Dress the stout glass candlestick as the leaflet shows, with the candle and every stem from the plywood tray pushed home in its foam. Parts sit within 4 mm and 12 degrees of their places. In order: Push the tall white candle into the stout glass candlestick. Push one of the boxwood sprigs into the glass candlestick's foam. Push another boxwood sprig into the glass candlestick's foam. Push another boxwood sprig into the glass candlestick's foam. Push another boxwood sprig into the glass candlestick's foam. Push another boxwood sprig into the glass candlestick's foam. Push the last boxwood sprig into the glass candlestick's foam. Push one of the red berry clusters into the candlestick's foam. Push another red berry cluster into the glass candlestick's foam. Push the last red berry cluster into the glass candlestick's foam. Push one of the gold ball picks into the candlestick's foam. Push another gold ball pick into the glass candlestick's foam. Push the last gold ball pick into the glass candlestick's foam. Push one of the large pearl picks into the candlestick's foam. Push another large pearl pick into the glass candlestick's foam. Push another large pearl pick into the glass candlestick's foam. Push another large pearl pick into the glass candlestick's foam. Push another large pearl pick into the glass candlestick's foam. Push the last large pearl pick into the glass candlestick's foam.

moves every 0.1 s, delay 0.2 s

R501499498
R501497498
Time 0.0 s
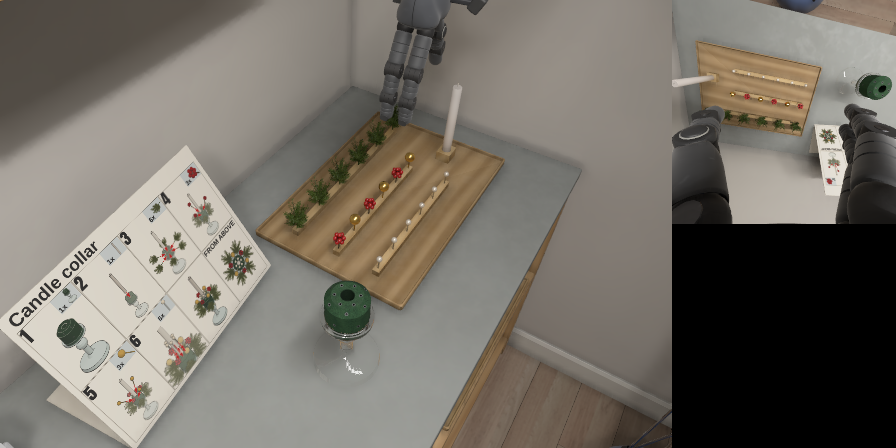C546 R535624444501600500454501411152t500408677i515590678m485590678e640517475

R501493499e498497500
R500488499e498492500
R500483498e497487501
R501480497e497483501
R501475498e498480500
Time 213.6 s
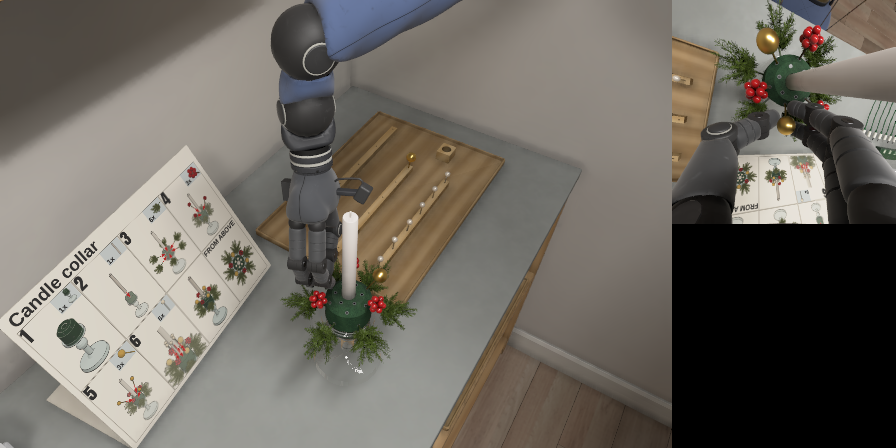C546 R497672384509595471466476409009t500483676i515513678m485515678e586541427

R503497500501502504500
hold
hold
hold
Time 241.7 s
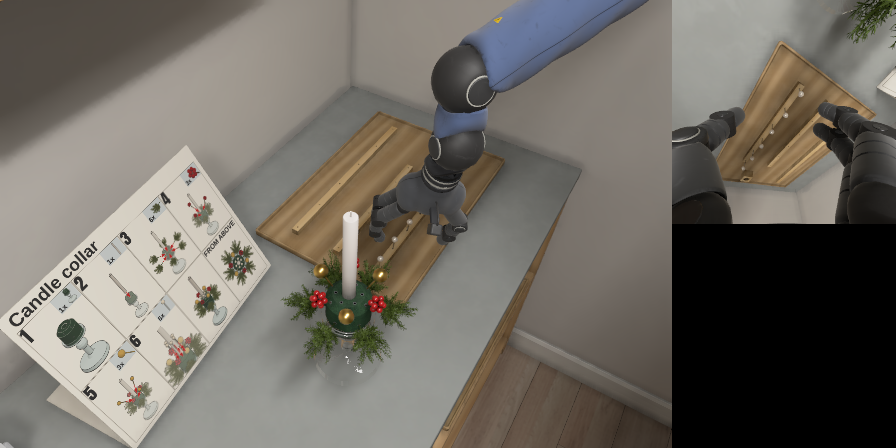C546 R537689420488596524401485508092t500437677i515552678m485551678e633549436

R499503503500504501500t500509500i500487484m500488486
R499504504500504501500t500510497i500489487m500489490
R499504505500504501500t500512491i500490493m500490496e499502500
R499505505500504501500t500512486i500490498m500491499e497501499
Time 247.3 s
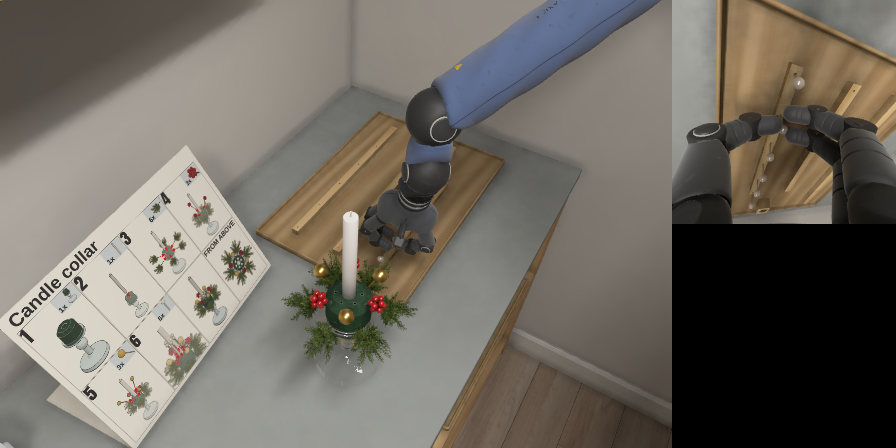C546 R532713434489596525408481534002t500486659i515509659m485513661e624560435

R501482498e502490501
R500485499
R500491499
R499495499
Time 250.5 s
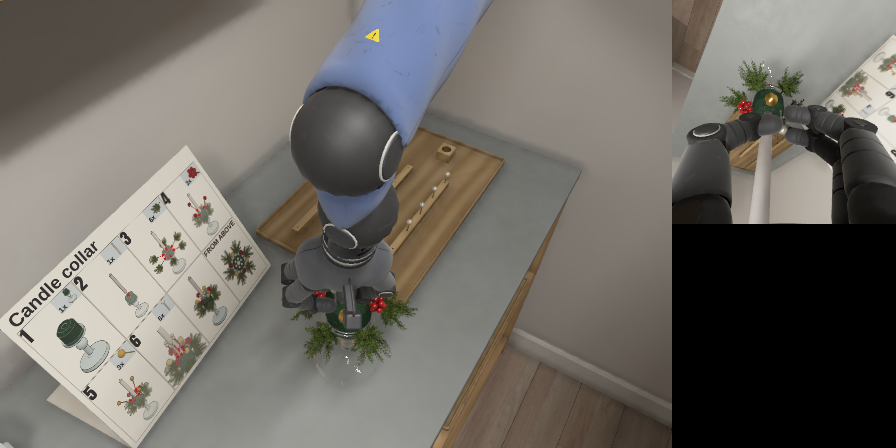C546 R500656361492595530400493495002t500486659i515509659m485512660e558516410

R508519515e514517513
R509513510e513512511
R505506504
hold
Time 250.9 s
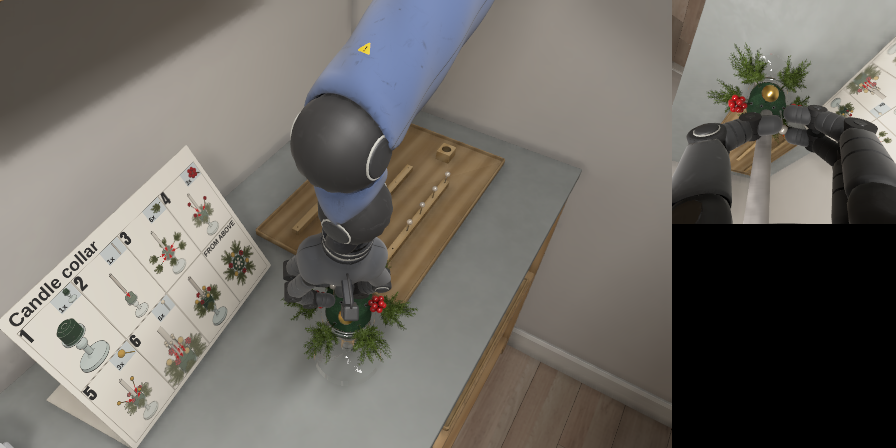C546 R501664369492595530400493495002t500486659i515509659m485512660e562522414

hold
hold
R502500499500502500500
R503501500499504499500
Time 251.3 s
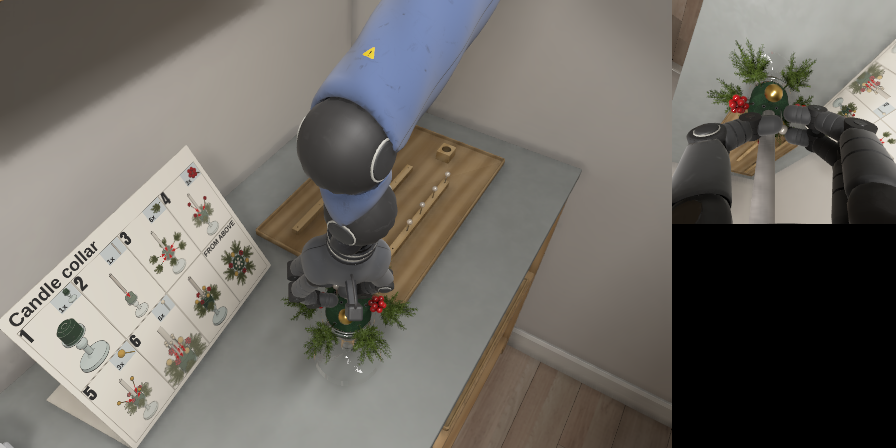C546 R502665370491595530400493494002t500486659i515509659m485512660e563523415

R503502500499505498500
R502501499499504498500
R501501499
R501501500
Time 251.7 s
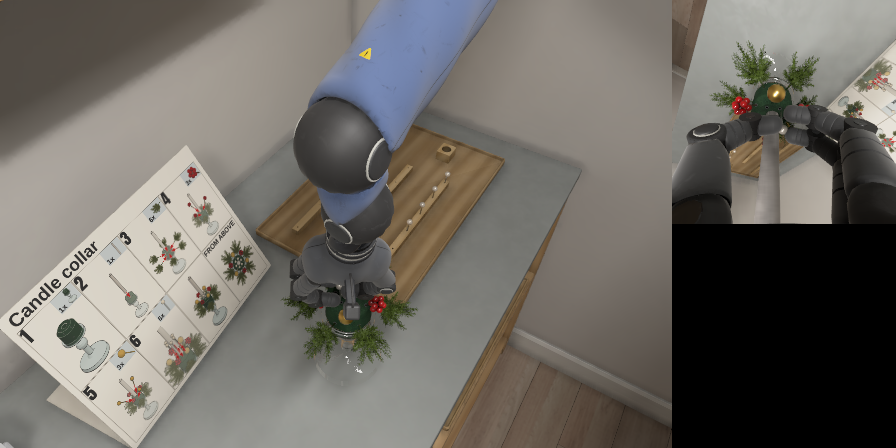C546 R503666370495596529400494500002t500486659i515509659m485512660e563524415

R501501500500501500500
R501501500
R500501500500500500500
R500501500
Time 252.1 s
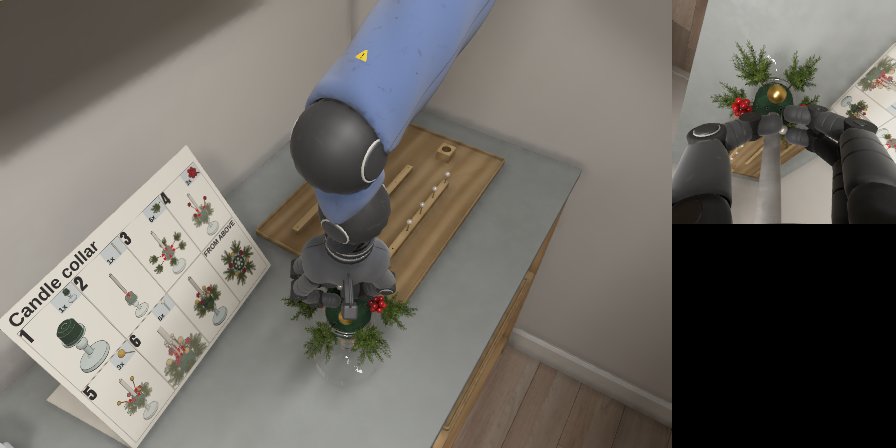C546 R503667371496596529400495502002t500486659i515509659m485512660e563524415

R500501500
R500502499
R501502498
R501502498
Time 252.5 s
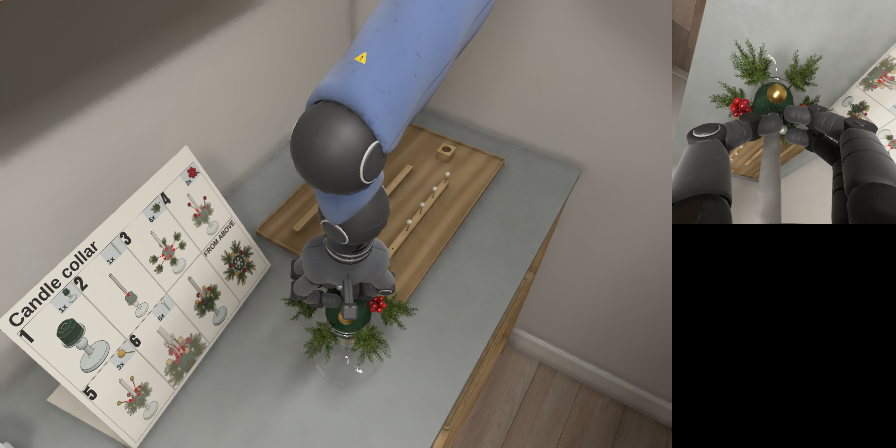C546 R503668371496596528400495502002t500486659i515509659m485512660e564525415

hold
hold
hold
Rt500501500m500498499
Rt500501500m500499500
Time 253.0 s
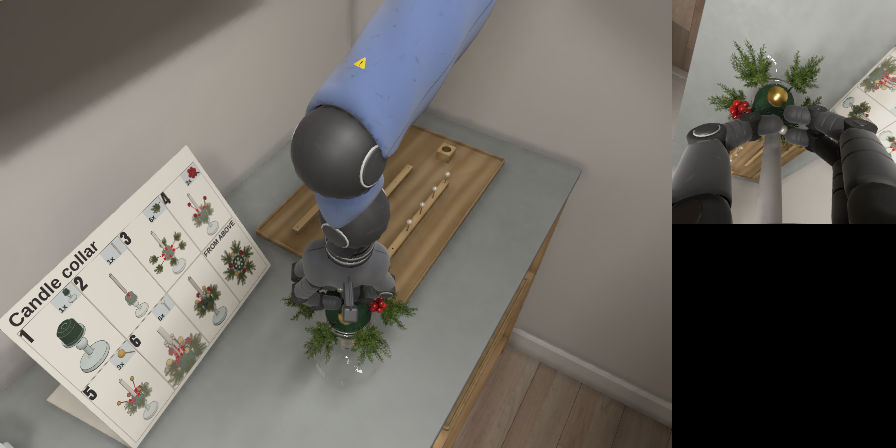C546 R503670371496596528400495502002t500486659i515509659m485512660e563526415

Rt500498500i500502500m500501500
Rt500497500i500503500m500503500
Rt500496499i500505500m500504499
Rt500495500i500507501m500505500
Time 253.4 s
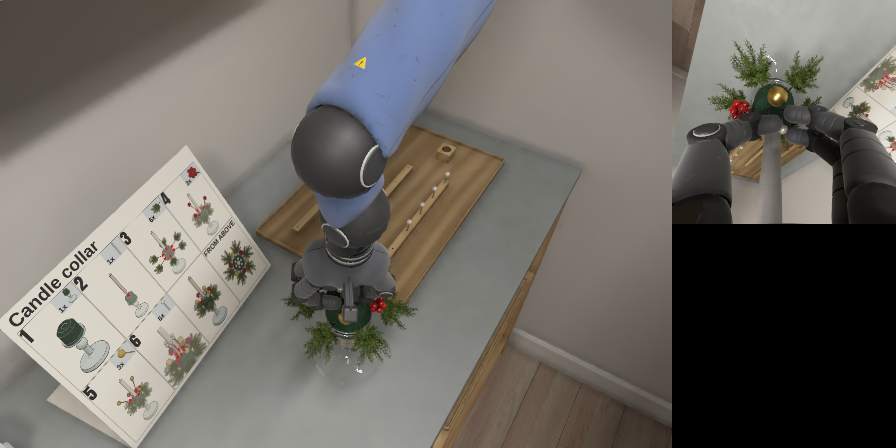C546 R503670371496596528400495502003t500486659i515509659m485513661e563526415

Rt500497500i500506501
Rm500502500
hold
Ri500501500
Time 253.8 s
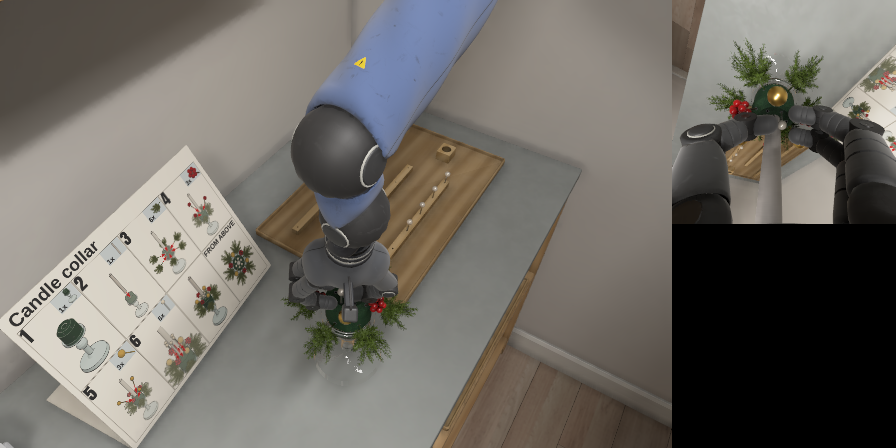C546 R503670371496596528400495502013t500481659i515515660m485518660e563526415

Ri500501500
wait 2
R501496498499502499500
R502494497499504498500
R504492495497508497500
R505491493496512496500e501497500
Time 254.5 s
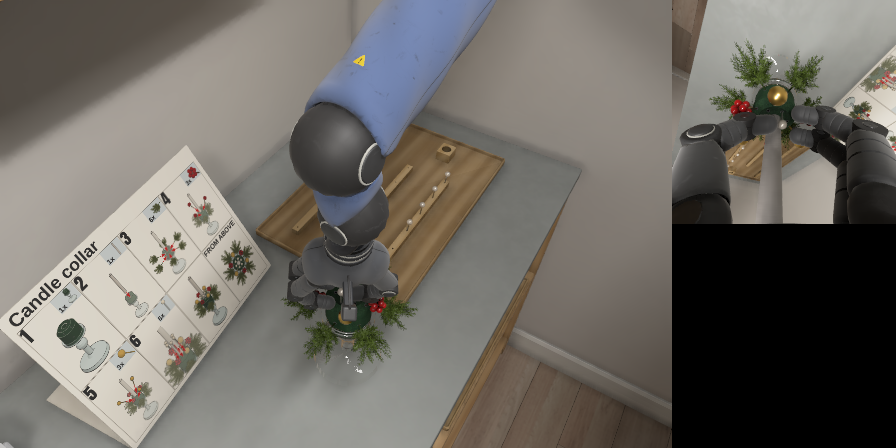C546 R504669371497596528400496504015t500480659i515518660m485518660e564526415

R507494493496513495500
R507497493496512495500
R506502494497508497500
R503504497
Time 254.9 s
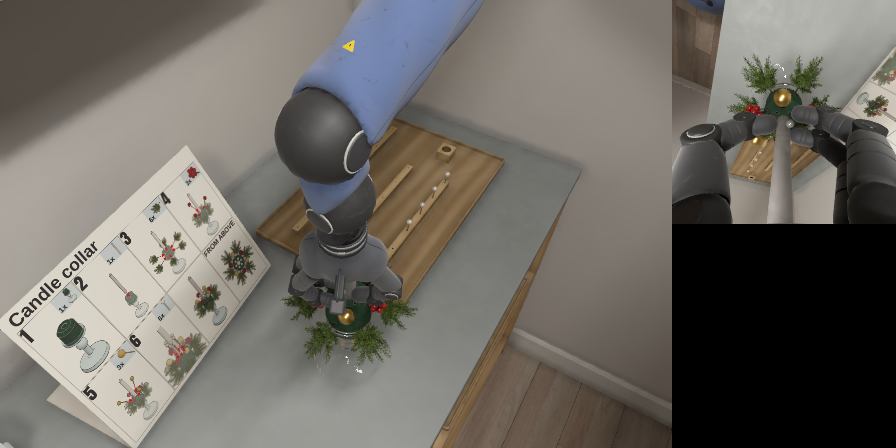C546 R506667369507597522402502520015t500480659i515518660m485518660e563525415

R502504498499501499500
R501503498
R501503498500500500500
R501503498
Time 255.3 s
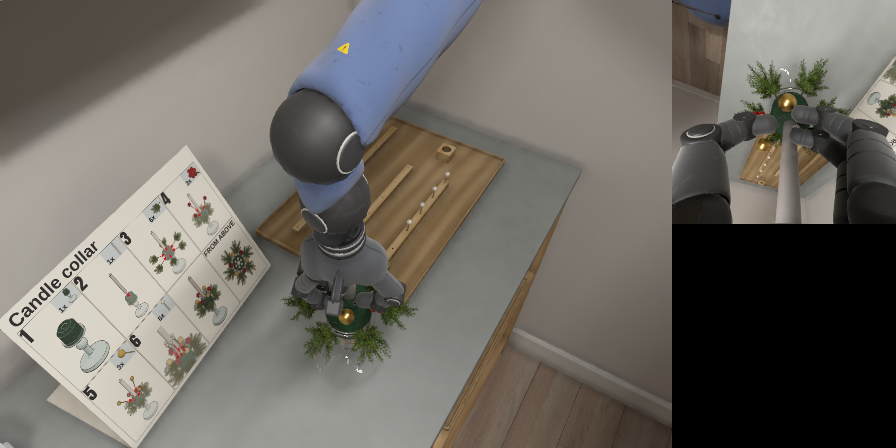C546 R507668368510598519403505525015t500480659i515518660m485518660e563527415

hold
Ri500500501
Rm500501502
Rm500502502
hold
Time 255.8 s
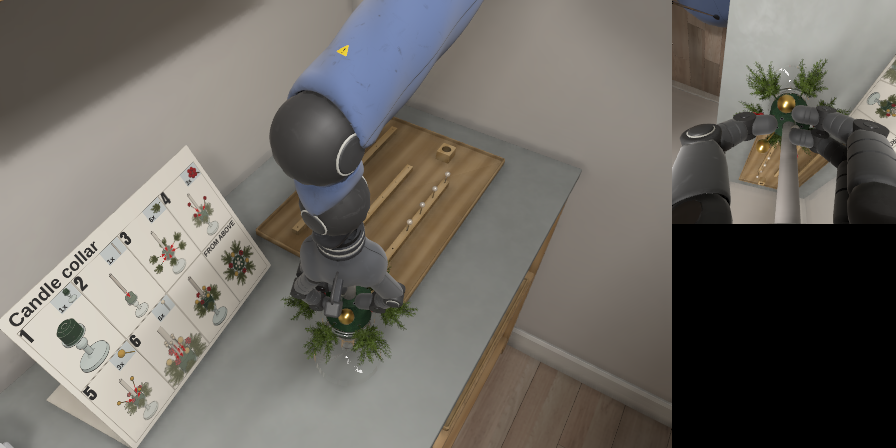C546 R507669368509598519403504525015t500480659i515519660m485517659e563527415

Rm500502503
hold
hold
Ri500499500m500503503
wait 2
Ri500498500
hold
Rm500504503
R501500498
R501491497
R500479496i500498499e503485499
R496462496m500500499
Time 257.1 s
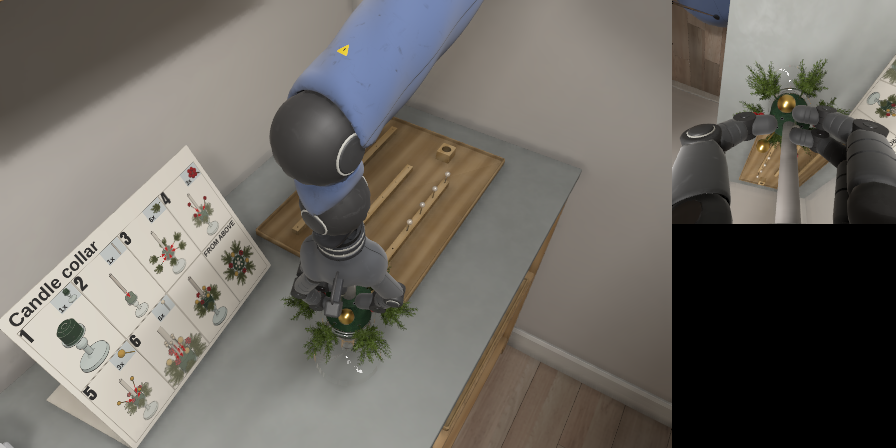C546 R507668368509598519403504525016t500480659i515519661m485518661e563527415

R492450496i500501500m500498498
R487443497499499500500i500501500e510467498
R481442500498499501500m500498499e511467497
R475444507497498502500e515470499
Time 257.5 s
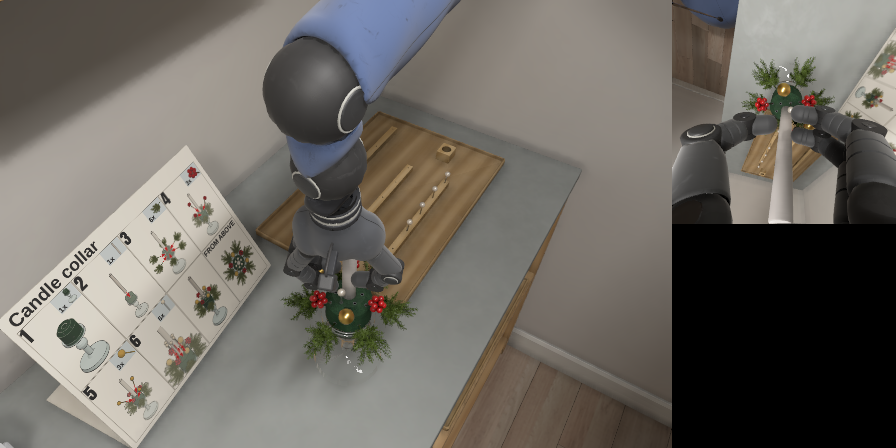C546 R505652367509598519403504525016t500480659i515517660m485519661e565518415

R474450513496498502500e518475501
R477461519496498502500e518471499
R483475524496498502500e517477500
R490489530497498503500e521493508
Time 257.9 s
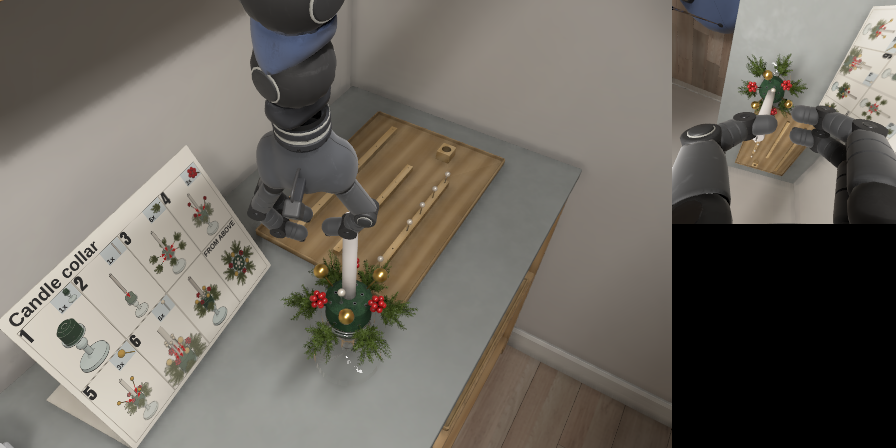C546 R494629371505599514403502522015t500480659i515518660m485518660e572504414

R498502535497498504500e529516520
R509517541497498505500
R518528546497498506500
R525534545498497507500
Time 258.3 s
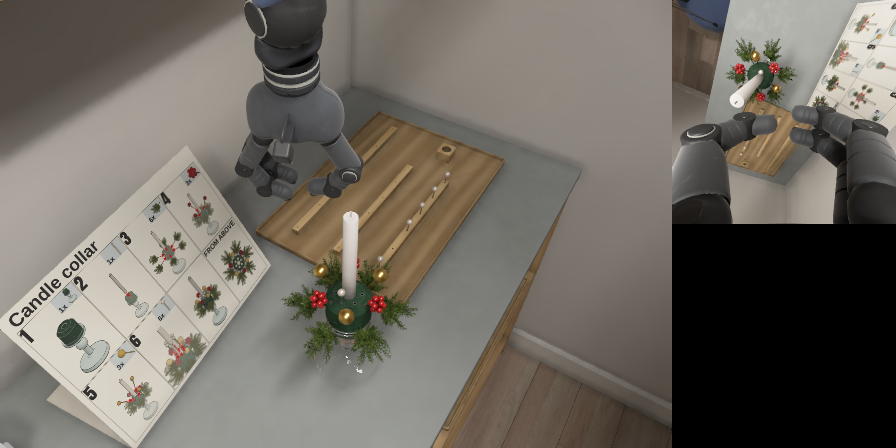C546 R491627385501600509402499519015t500480659i515518660m485518660e581500417

R529538541500497507500e551531524
R530540538501498507500e548529519
R531541535502498506500e546528516
R533542533504498505500
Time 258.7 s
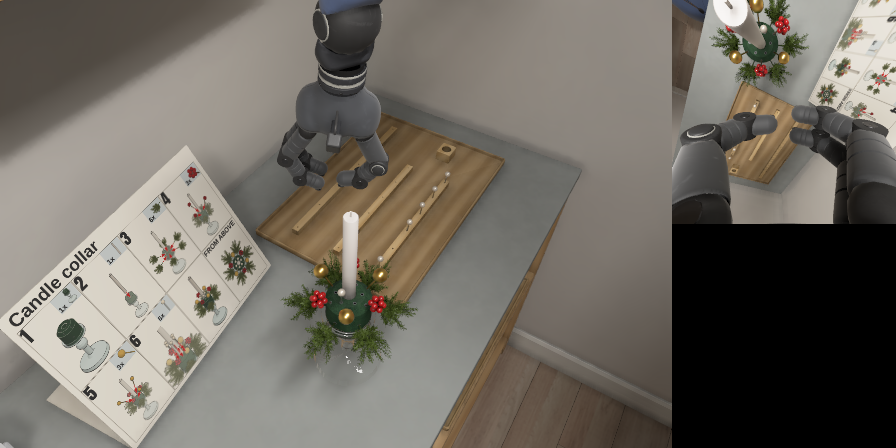C546 R502643405492599506402491515015t500480659i515518660m485518660e602513428

R534543532505499505500
R535545532506499504500e538529509
R534545531507499503500e531525506
R533545530507499502500e529527505
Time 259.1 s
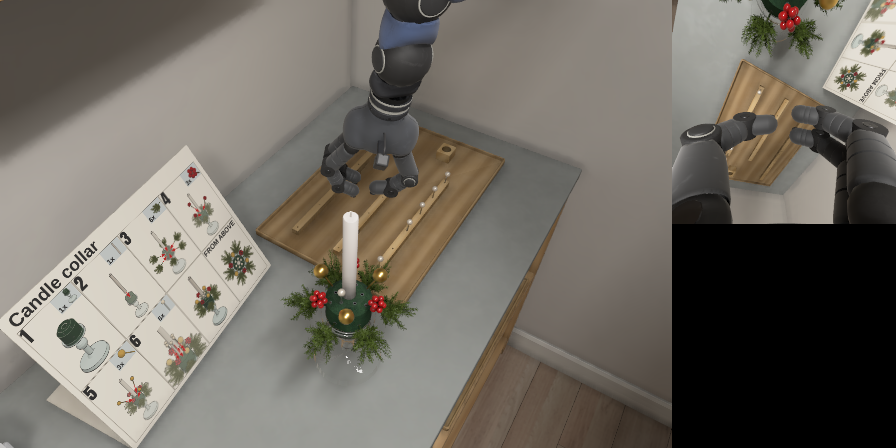C546 R516662420485598511402484512015t500480659i515518660m485518660e620524433

R534546528507499501500e526528504
R533546527506500501500e520526503
R531547526505500500500e516526502
R527546524e512524501
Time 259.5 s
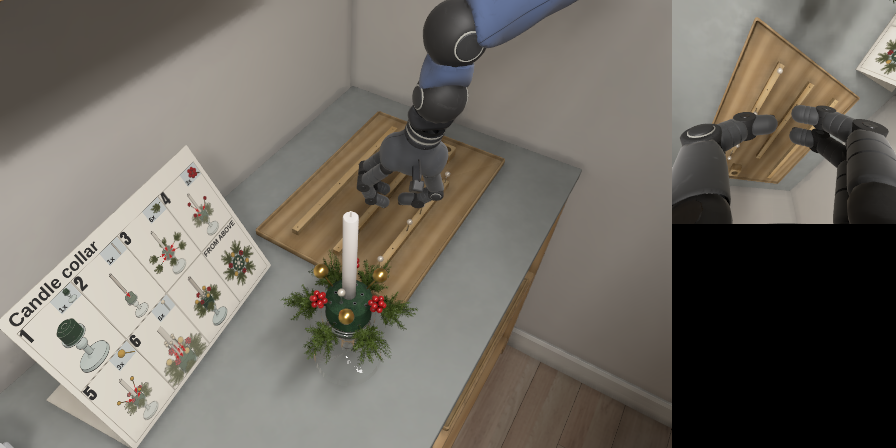C546 R531682433483597519402481509015t500480659i515518660m485518660e632535435

R522543520502500501500
R514533514
R506523508e508524500
R501511503e506518500
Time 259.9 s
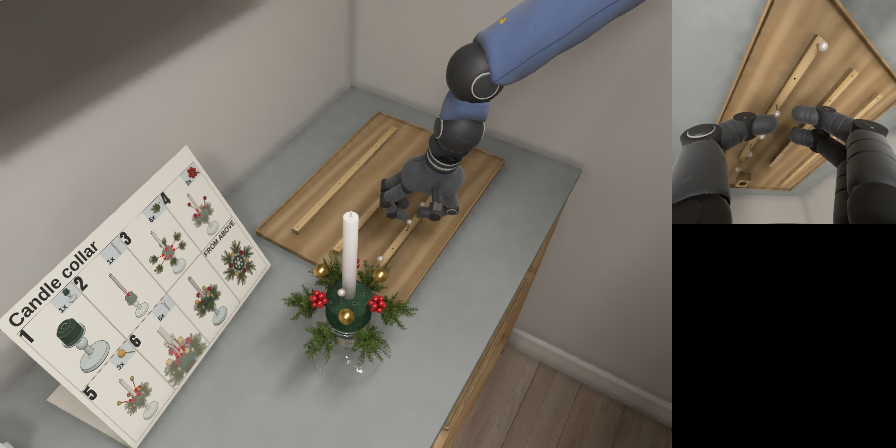C546 R542702443484596522402481508015t500480659i515518660m485518660e637544436

Re504509500
hold
hold
hold
